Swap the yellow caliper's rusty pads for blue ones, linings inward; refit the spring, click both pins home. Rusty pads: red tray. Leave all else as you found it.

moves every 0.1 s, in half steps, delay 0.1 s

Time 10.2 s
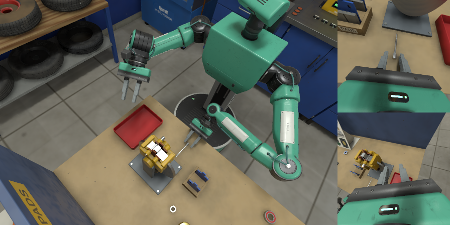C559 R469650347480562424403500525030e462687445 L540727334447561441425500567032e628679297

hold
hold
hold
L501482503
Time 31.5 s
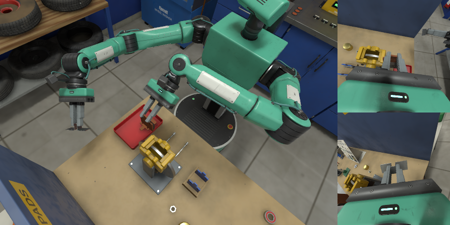C559 R424657325502554416406529516014e457666448 L484648331451567444425500566017e591621318

L460584560517500485500
L461596544518500483500
L466602533519500482500
L467604528521500483500
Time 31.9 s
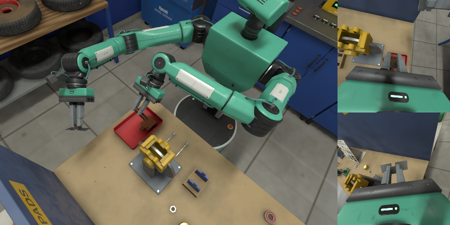C559 R424657325502554416406529516014e457666448 L475668343460579454425501566017e578631325

L466602525521500483500
L466602525519502482500
L469592525517502485500
L474582521516500487500
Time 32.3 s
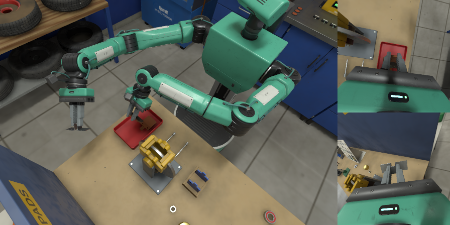C559 R424657325502554416406529516014e457666448 L467690348471590467425501567017e568645331

L483558515512500489500
L491534511509500494500
L498512506504500498500
hold
